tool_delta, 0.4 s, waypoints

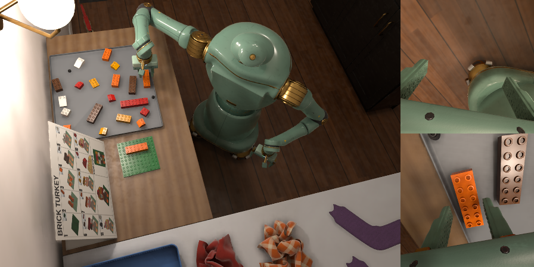R -127 1269 888, 1 100 0, -99 1 -16, 45. L 516 1628 607, 0 100 -1, -87 0 50, 110. Base. Camera 2122, 10 90 42, 99 -11 0

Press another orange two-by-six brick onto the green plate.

R497502522 B500500500
